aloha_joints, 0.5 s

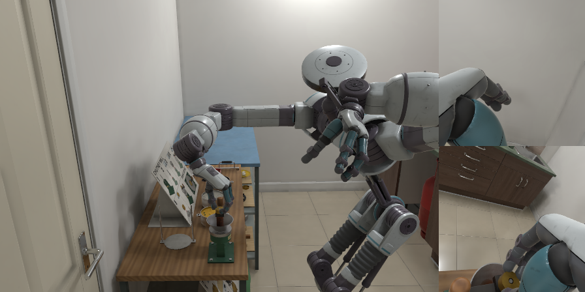R joints 119 16 -89 86 125 -76 -70, 632 162 1005, -1 1 -100, -71 70 1, 22, tips 21 37 153, 34 79 154, 9 78 154. L joints 80 129 -27 139 -116 85 -39, 437 614 1341, 70 25 -66, 20 -97 -16, 119, tips 21 14 152, 30 -130 154, 6 -130 154. Torso joints 419. Base. Camera 792 1395 1683, -13 -93 -33, -99 15 -3
[1.394, 2.252, -0.472, 2.418, -2.023, 1.478, -0.684, 1.00, 0.021, 0.014, 0.152, 0.030, -0.130, 0.154, 0.006, -0.130, 0.154, 2.075, 0.276, -1.562, 1.500, 2.179, -1.323, -1.217, 0.18, 0.021, 0.037, 0.153, 0.034, 0.079, 0.154, 0.009, 0.078, 0.154, 0.419, 0.000, 0.000, 0.000]

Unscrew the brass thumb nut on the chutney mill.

[1.397, 2.254, -0.468, 2.417, -2.019, 1.478, -0.687, 1.00, 0.021, 0.013, 0.152, 0.030, -0.130, 0.154, 0.006, -0.130, 0.154, 2.079, 0.068, -1.558, 1.276, 2.182, -1.833, -1.896, 0.19, 0.020, 0.036, 0.153, 0.034, 0.080, 0.154, 0.009, 0.079, 0.154, 0.418, 0.000, 0.000, 0.000]
